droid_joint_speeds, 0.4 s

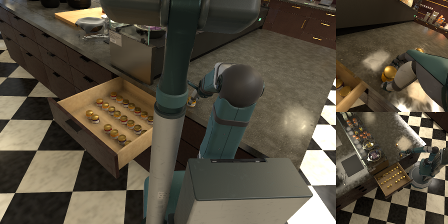R joints 8 -6 133 10 35, 510 -34 227, 23 32 -92, 81 -59 0, 54, tips 15 12 124, 21 83 126, 4 80 125. Torso joints 474. Camera -324 219 830, 77 -13 -63, -8 -99 10

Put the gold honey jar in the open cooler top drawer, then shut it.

[0.00, 0.00, 0.00, 0.00, 0.00, 0.58, 0.000, 0.012, 0.000, 0.000, -0.015, 0.000, 0.000, -0.016, 0.000, 0.000]
